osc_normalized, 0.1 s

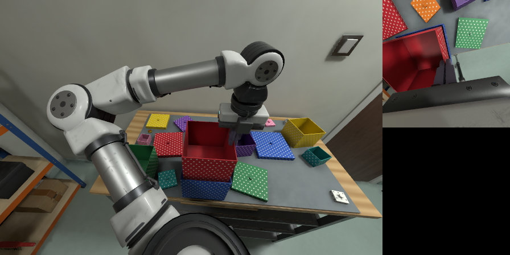R 533 -99 271, 1 1 -100, 0 -100 -1, 2. Base. Camera 252 6 586, 72 6 -69, 8 -100 0

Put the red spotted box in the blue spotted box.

[0.001, 0.005, -0.108, 0.000, 0.000, 0.000, 1.00, 0.000, 0.000, 0.000]
